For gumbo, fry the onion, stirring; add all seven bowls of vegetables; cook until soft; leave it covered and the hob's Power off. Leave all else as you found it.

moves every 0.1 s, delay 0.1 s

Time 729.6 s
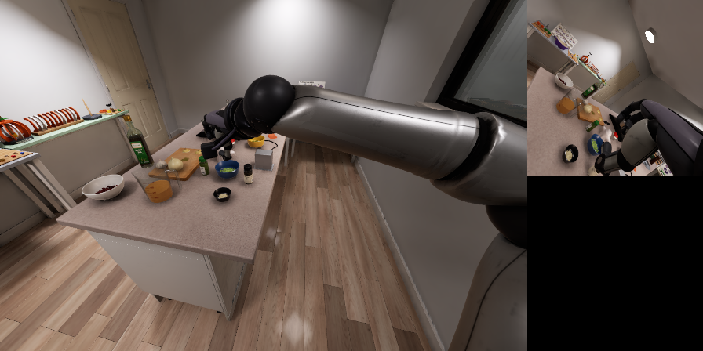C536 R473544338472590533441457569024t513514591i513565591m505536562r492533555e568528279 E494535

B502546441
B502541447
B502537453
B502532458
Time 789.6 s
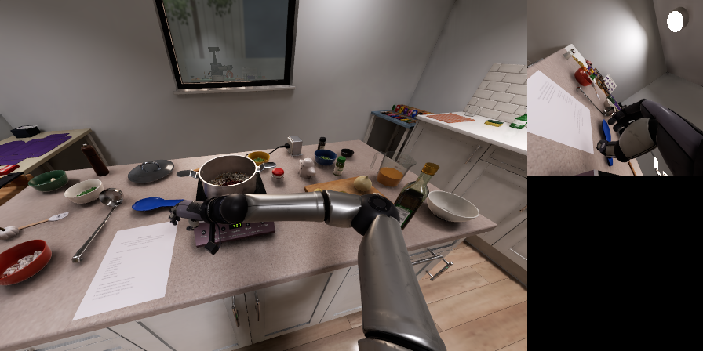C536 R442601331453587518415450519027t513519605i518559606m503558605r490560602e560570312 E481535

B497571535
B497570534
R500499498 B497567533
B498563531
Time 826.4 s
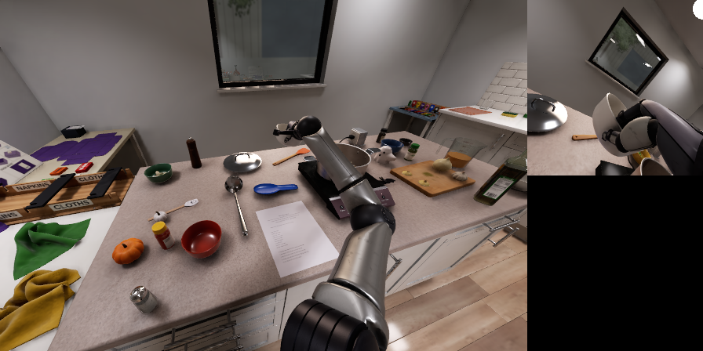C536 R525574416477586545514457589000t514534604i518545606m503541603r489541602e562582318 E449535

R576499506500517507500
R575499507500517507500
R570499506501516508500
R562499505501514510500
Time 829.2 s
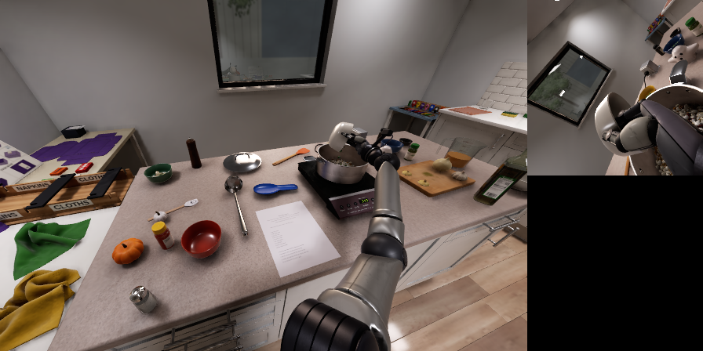C536 R580569418424478561556527579000t513534604i518546606m503541604r491541601e570598308 E449535

R515504496505500525500e500505497
R514504496505500523500e500504497
R511503496504500519500e498505499
R509503497503500515500
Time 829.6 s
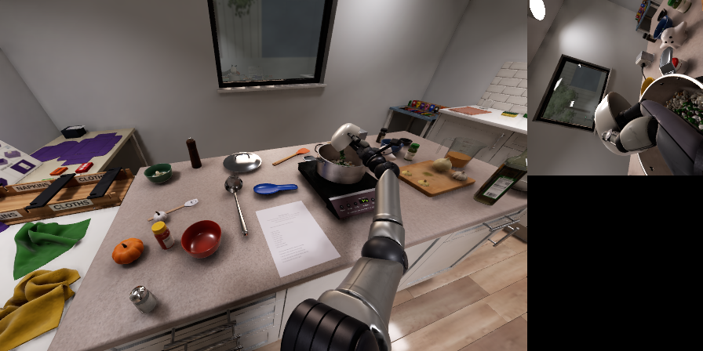C536 R586570417435453559546538580000t513534604i518546606m503541604r491541601e570600306 E449535

R506501497502500511500
R503500498
R499499498501501502500
R496498499500501496500e505495498
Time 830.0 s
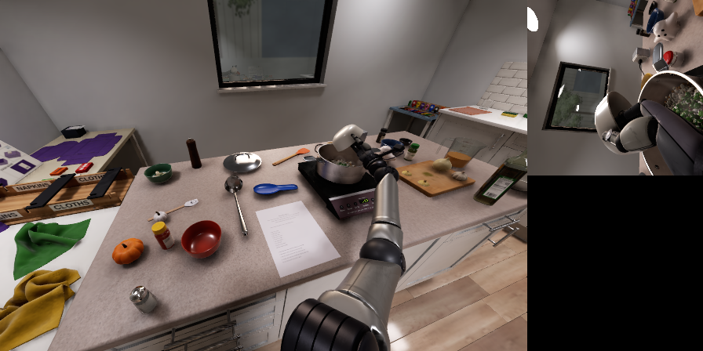C536 R589571416441445558541542581000t513534604i518546606m503541604r491541601e570602306 E449535

R491496500499500490500e506491497
R487495501497500483500e507488498
R483493502496500477500
R479493502495500471500
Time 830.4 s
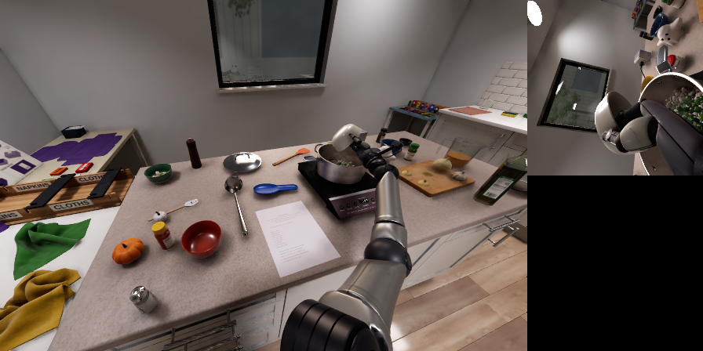C536 R586570417435452560546538580000t513534604i518546606m503541604r491541601e571600305 E449535

R475492503494500466500r500495497
R473492503493500463500
R472493504493500461500
R472495504493500460500
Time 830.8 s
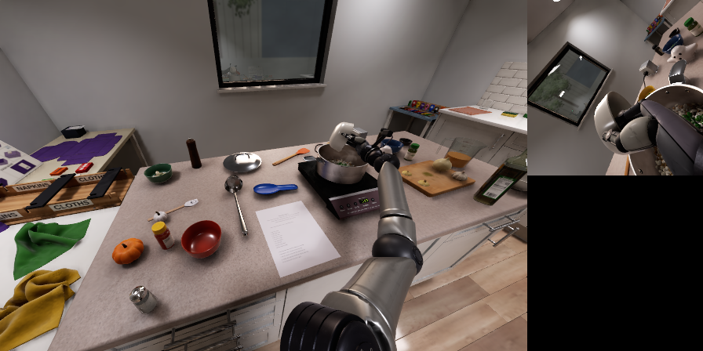C536 R579569418424482562557525578000t513534604i518546606m503541604r490542601e574595304 E449535

R472497504493500460500
R474499504493500460500
R474500503493500460500e498484506
R476502503493500460500e495488509
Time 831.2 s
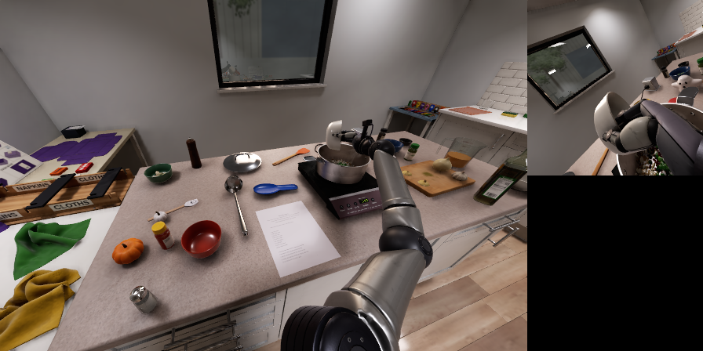C536 R571570420424520562564505577000t513534604i518546606m503541604r490542601e575588305 E449535

R478502503493500460500
R481502502493500459500
R485501502493500459500
R488500501492500460500
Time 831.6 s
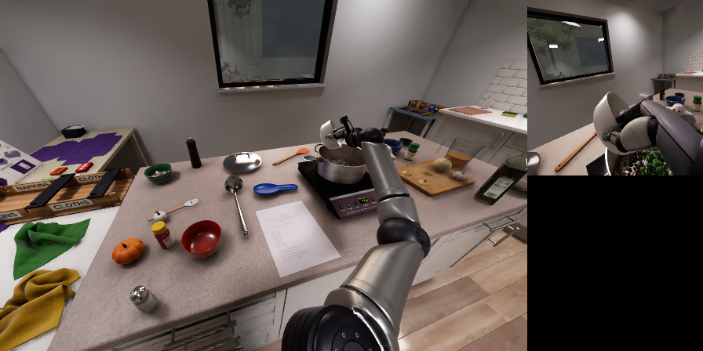C536 R565572421440555559561483578000t513534604i518546606m503542604r490542601e574584307 E449535

R491499500493500461500
R492499500493500463500
R494499500495500469500
R496499499496501477500
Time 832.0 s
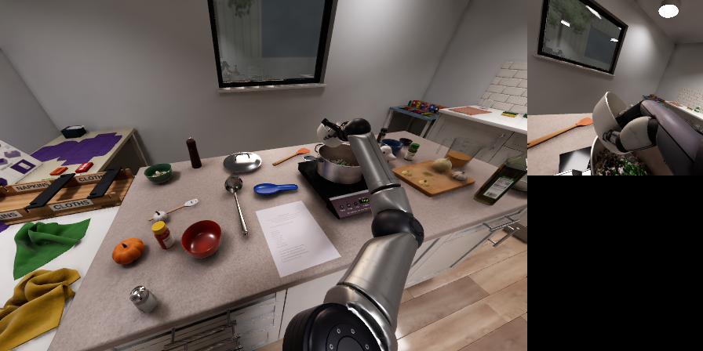C536 R564573421468578553550466580000t513534604i518545606m503542604r490543602e571580310 E449535

R497499499498500486500
hold
R499499499500500497500
hold
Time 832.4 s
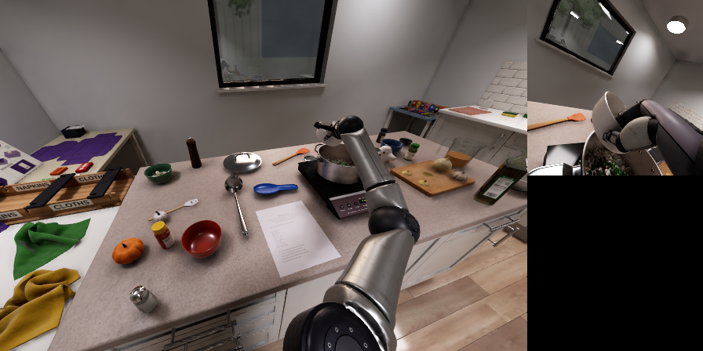C536 R563574421481584551544461581000t513534604i518545606m503542604r490543602e570579312 E449535

hold
hold
hold
hold
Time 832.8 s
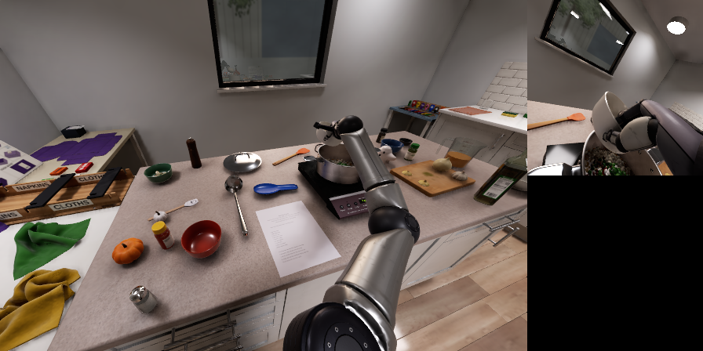C536 R563574421482584551544461581000t513534604i518545606m503542604r490543602e570579312 E449535

R498499499
hold
hold
hold
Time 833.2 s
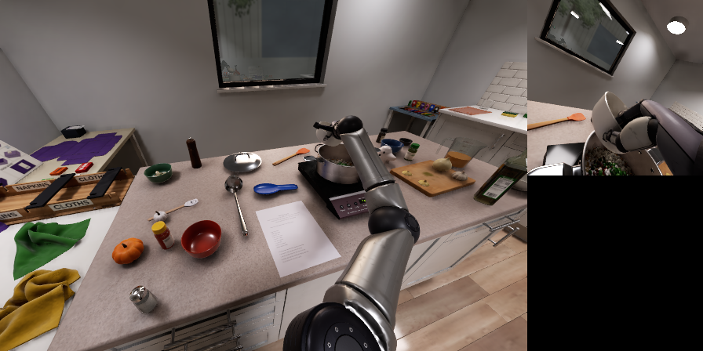C536 R563574421482584551544461581000t513534604i518545606m503542604r490543602e570579312 E449535

R492495498500499499500
R484490497501497498500
R469482496501493497500
R454476494502490496500
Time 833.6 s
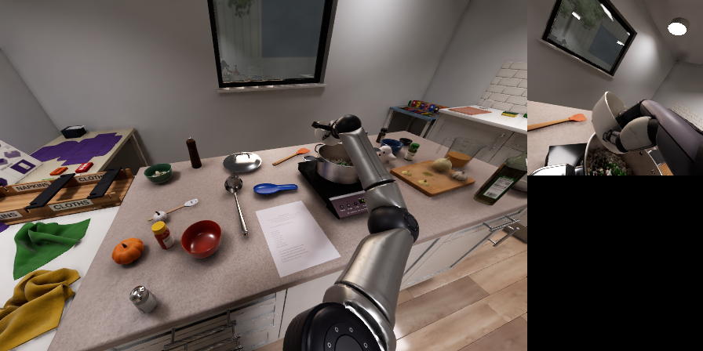C536 R561573421482584551543460581000t513534604i518545606m503542604r490543602e569579312 E449535

R442476493502487494500
R434480492502485493500
R429486491502484493500
R426492491502483493500i496470481m501496498r501492495
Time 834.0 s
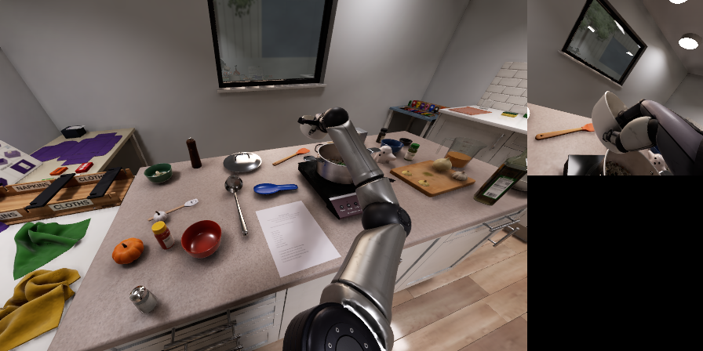C536 R546567419480584550531457585000t513534604i518545606m503542604r490543602e567578314 E449535

R424496491503483493500
R424498491503482493500
R424498491503482493500
R424499491502482493500
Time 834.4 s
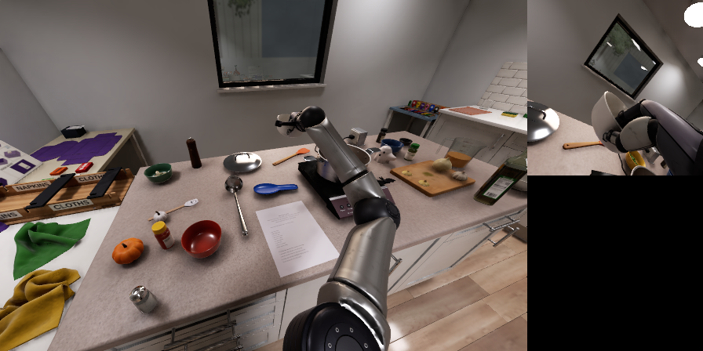C536 R521565416477585548510453588000t512534604i518545606m503542604r489544601e563577318 E449535

R425501491502483493500t500537476m500497499r502492496
R426504491502483493500
R428510491502484493500
R431515491502484493500
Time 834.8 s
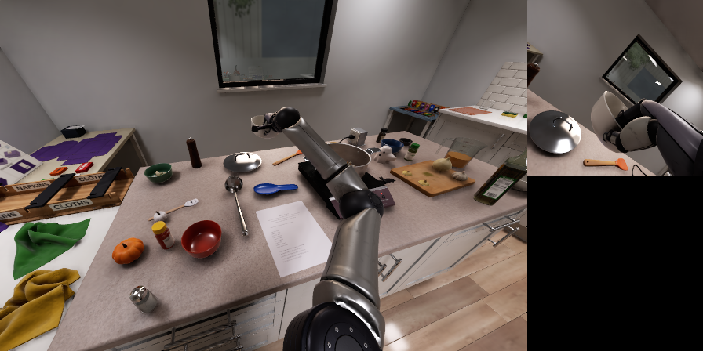C536 R498566414475586545490452587000t512534604i518545606m503542605r490544602e556575322 E449535

R433522491503485494500
R436528491503485494500
R438535492502486494500m501496498
R440540492502486494500
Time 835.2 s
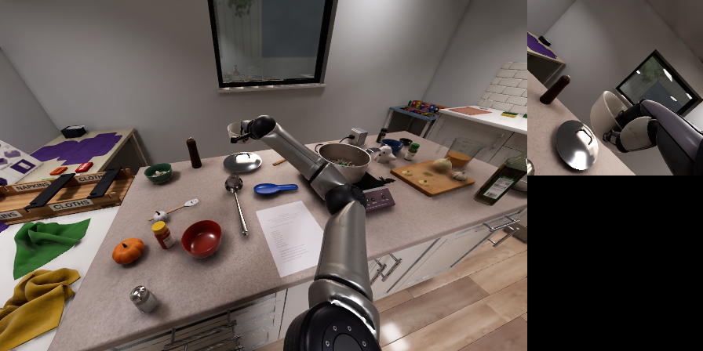C536 R477573411474587543473451583000t512534604i518544606m503542605r490545602e548574326 E449535

R442544492502487495500
R443546492502487495500e472510510
R443548492502487495500
R443549492502487495500
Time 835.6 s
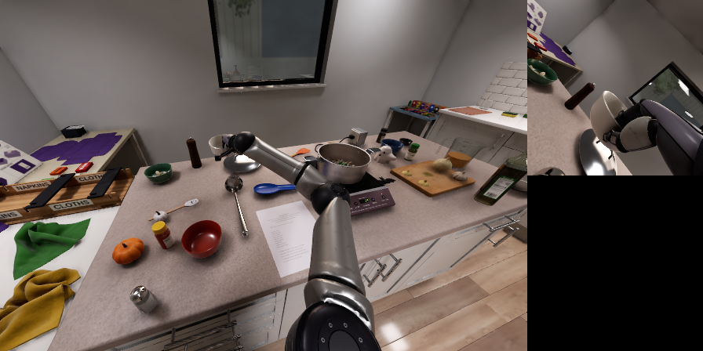C536 R459587409473588540458452577000t512534604i518544606m504543605r490545602e540575329 E449535

R443549492502487495500
R444548492502487495500
R449548493502488495500
R456549495502490496500
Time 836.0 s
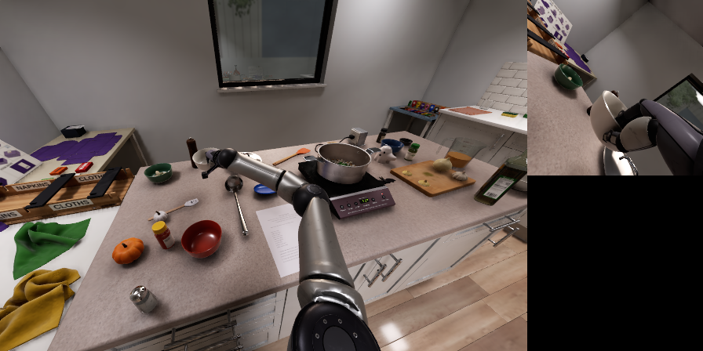C536 R441603407473588538445453570000t512534604i518544606m504543605r490545602e529579331 E449535

R468549497502493497500e469520500
R480548499
R490543500
R496536500500499500500
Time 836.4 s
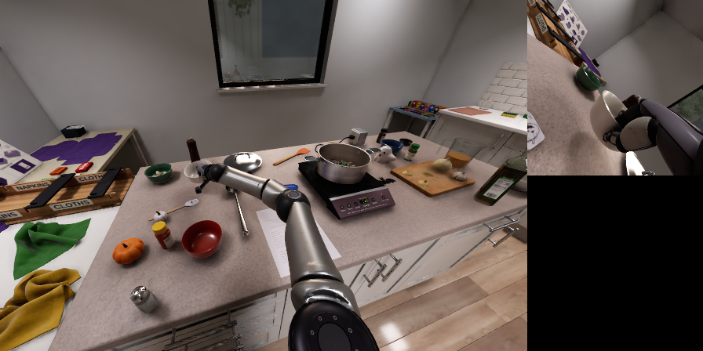C536 R431619407473589537438455564000t512534604i518544606m504543605r490545602e519584331 E449535

R499529500
R499522499t501529484i497478488m500497498r501493496
R500514499t499511496i499492497m500499499r500497499
Rt500499500i500501500m500501500r500501500
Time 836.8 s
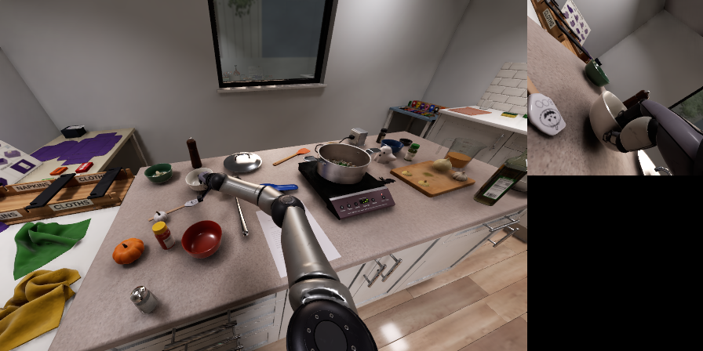C536 R431629407473589536438455564000t512533604i518544606m504543605r490545602e516588331 E449535

Rt500498500i500502500m500502500r500502500
Rt500497499i500503499m500503500r500503500
Rt499497499i500503499m500505500r500505500
Rt500489499i500513499m500512500r500509500
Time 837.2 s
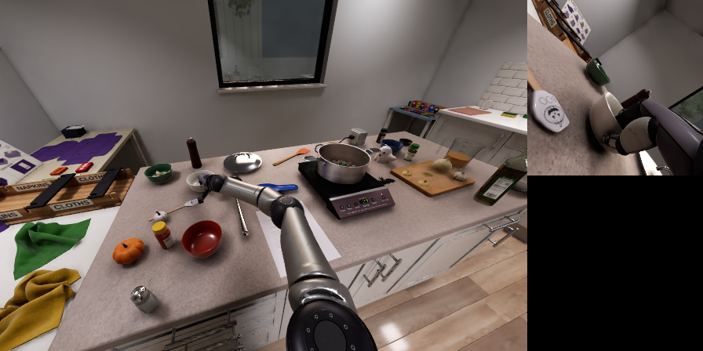C536 R431630407473589537438455564004t512530604i518547606m504545605r490548602e515589331 E449535

Rt500488501m500513501r500509500
Rt500492501r500509500
Ri500503500r500505500
hold
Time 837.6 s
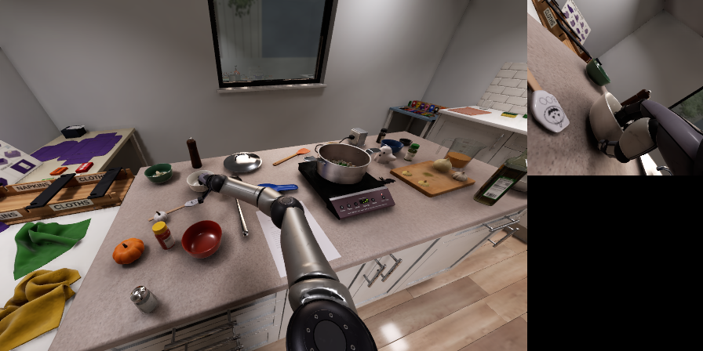C536 R431630407473589537438455564025t512520604i518559605m504557605r490557602e515589331 E449535

Rm499501500
hold
hold
hold
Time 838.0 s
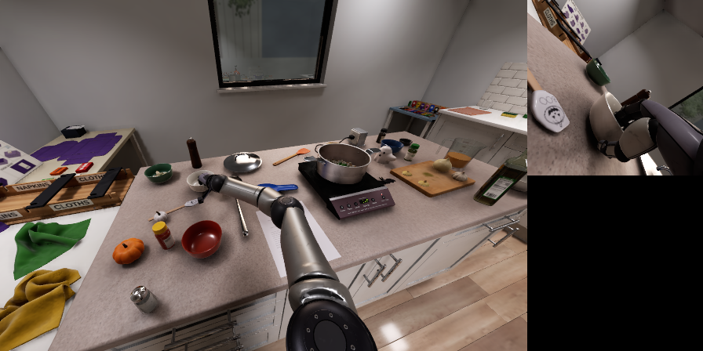C536 R431630407473589537438455564027t512519605i518559605m503559606r490559602e515589331 E449535

hold
hold
R501499498
hold
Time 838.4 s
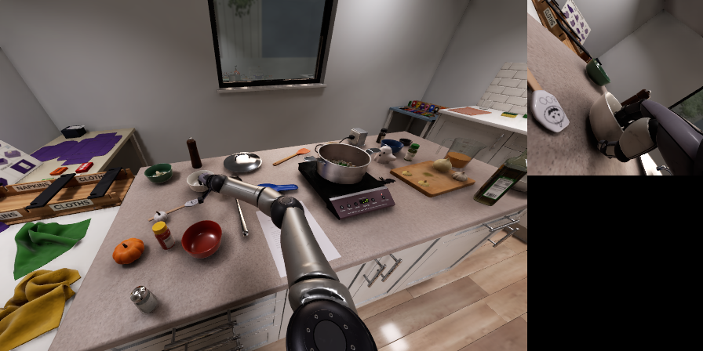C536 R431630407473589537438455564027t512519605i518559605m503559606r490559602e515589331 E449535

hold
hold
R501493497
R502485495
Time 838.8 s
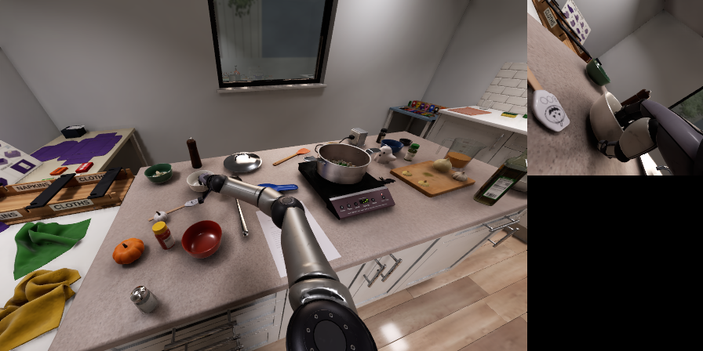C536 R431630407473589537438455564027t512519605i518559605m503559606r490559602e516589331 E449535

R503471492
R505459487
R505447482500499501500
R504441475500498500500
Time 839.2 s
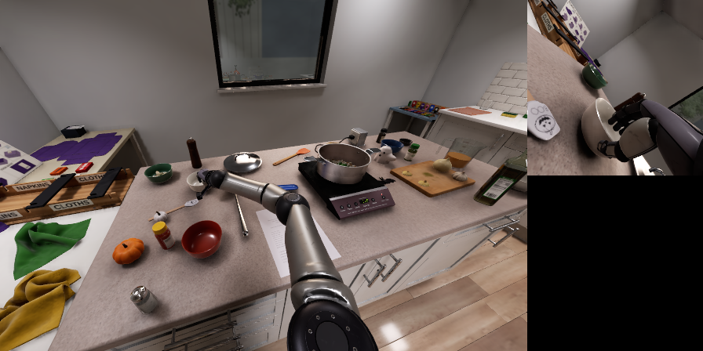C536 R432621405473589537438455564027t512519605i518559605m503559606r490559602e519587331 E449535

R499443463500495500500
R493449451500492500500e522486500
R488456441499490500500e520489498
R485460436499489500500e513492499
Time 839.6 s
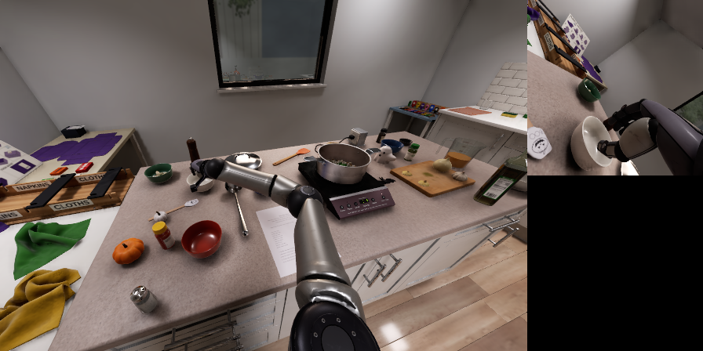C536 R431604394471589535435454561027t512519605i518559605m503559606r490559602e526580332 E449535

R484462434499488500500
R483462433499487500500
R483463433499487500500
R483462433499487500500
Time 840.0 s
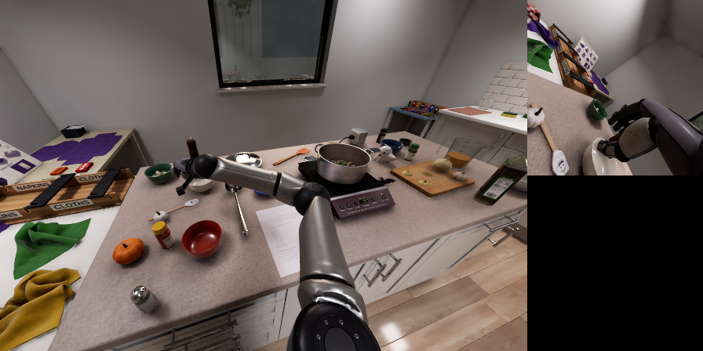C536 R426593374466589530428455553027t512519605i518559605m503559606r490559602e530577331 E449535

R483463433499487500500
R483463433499487500500e491488500
R483463433499487500500e487488500
R483463434499488499500e482487500
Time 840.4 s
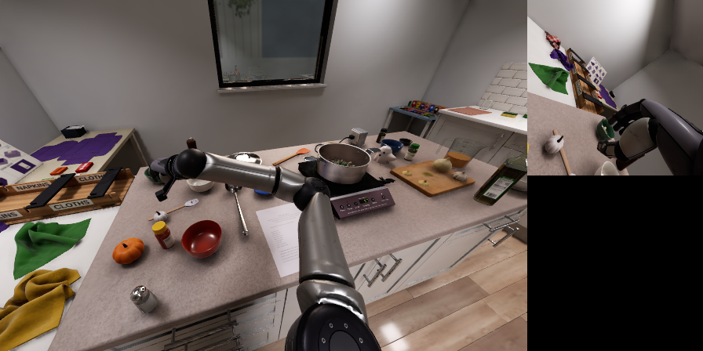C536 R421581354462589525421455543027t512519605i518559605m503559606r490559602e529573331 E449535

R483463434499487499500e480486500
R483463433499487500500e476484499
R483463433499487500500
R483463433499488500500
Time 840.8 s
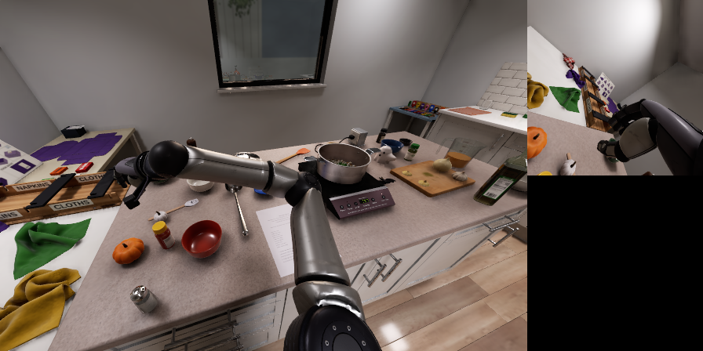C536 R416570333460590518416456532027t512519605i518559605m503559606r490559602e523569331 E449535

R483463434499488500500
R483463433499487500500e467478492
R482462433498487500500e465477489
R482463434499487500500e463478487
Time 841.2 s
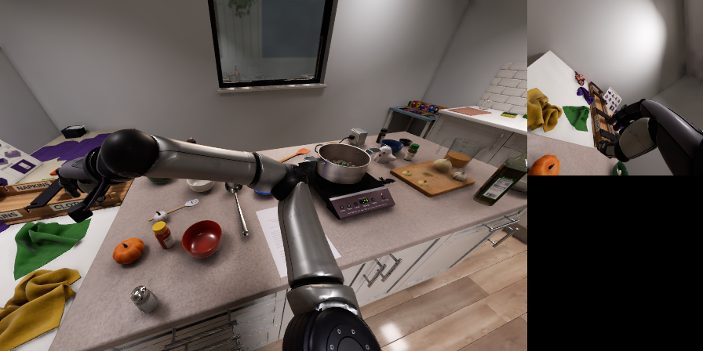C536 R410559313458590512413456521027t512519605i518559605m503559606r490559602e514563330 E449535

R483463435499488500500
R484466438499488500500
R487472449499490500500
R491479462499493500500
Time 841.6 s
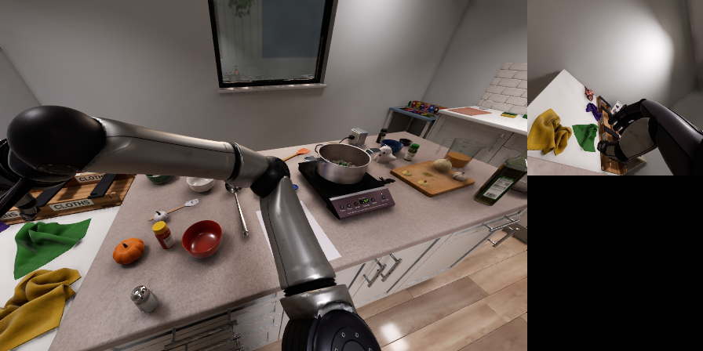C536 R405548293457590505410457510027t512519605i518559605m503559606r490559602e502555325 E449535

R494487477
hold
hold
hold
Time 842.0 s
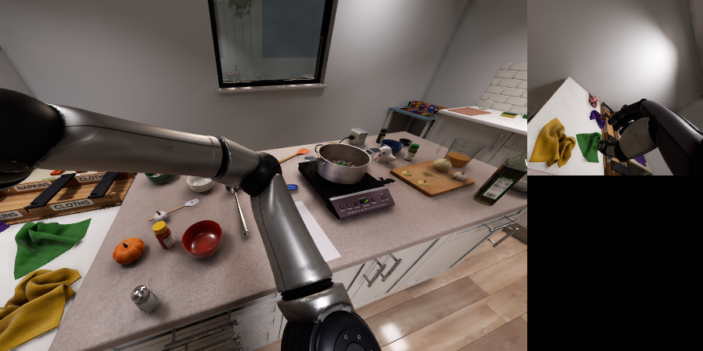C536 R403544286457590503410457506027t512519605i518559605m503559606r490559602e498551322 E449535

hold
hold
hold
R500501498
